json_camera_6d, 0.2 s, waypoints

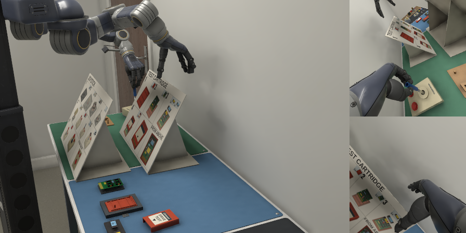R -4 -153 1454, 4 94 33, 80 -23 55, 96, tips 15 -12 123, 21 106 124, 4 106 125, -13 107 122, -28 104 102. L -190 -147 1955, 6 95 30, -55 -21 81, 5, tips 15 -37 124, 24 -57 126, 6 -57 125, -10 -41 57, -22 -41 52. Base. Camera 666, -4 -94 -34
{"right": {"position": [-0.004, -0.153, 1.454], "rotation": [-0.595, -0.248, 0.765, 0.803, -0.226, 0.551], "gripper": 0.096, "thumb": [0.015, -0.012, 0.123], "index": [0.021, 0.106, 0.124], "middle": [0.004, 0.106, 0.125], "ring": [-0.013, 0.107, 0.122], "little": [-0.028, 0.104, 0.102]}, "left": {"position": [-0.190, -0.147, 1.955], "rotation": [-0.831, 0.215, -0.513, -0.553, -0.214, 0.805], "gripper": 0.005, "thumb": [0.015, -0.037, 0.124], "index": [0.024, -0.057, 0.126], "middle": [0.006, -0.057, 0.125], "ring": [-0.010, -0.041, 0.057], "little": [-0.022, -0.041, 0.052]}, "base": [0.000, 0.000, 0.000]}

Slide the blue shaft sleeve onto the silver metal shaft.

{"right": {"position": [-0.005, -0.153, 1.454], "rotation": [-0.595, -0.247, 0.765, 0.803, -0.226, 0.551], "gripper": 0.096, "thumb": [0.015, -0.012, 0.123], "index": [0.021, 0.106, 0.124], "middle": [0.004, 0.106, 0.125], "ring": [-0.013, 0.107, 0.122], "little": [-0.028, 0.104, 0.102]}, "left": {"position": [-0.191, -0.145, 1.956], "rotation": [-0.831, 0.211, -0.515, -0.554, -0.221, 0.803], "gripper": 0.000, "thumb": [0.016, -0.044, 0.122], "index": [0.023, -0.052, 0.124], "middle": [0.006, -0.054, 0.123], "ring": [-0.010, -0.041, 0.058], "little": [-0.021, -0.041, 0.052]}, "base": [0.000, 0.000, 0.001]}
